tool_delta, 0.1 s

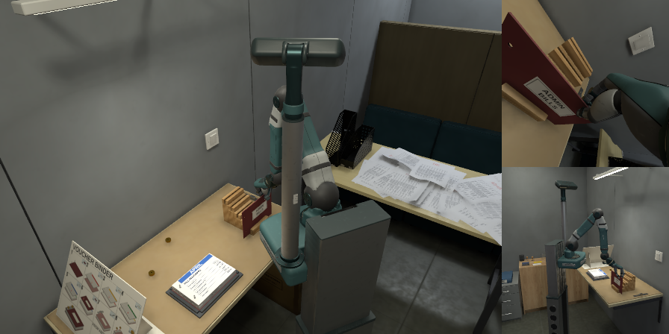R 24 1034 1342, 18 95 26, -73 -5 68, 0, tips 14 41 124, 21 52 125, 4 54 126. Base. Camera 1188, -2 54 84, 100 4 0

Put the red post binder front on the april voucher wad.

R497500494499499499500t506537479i498478488m501484491 B500500500
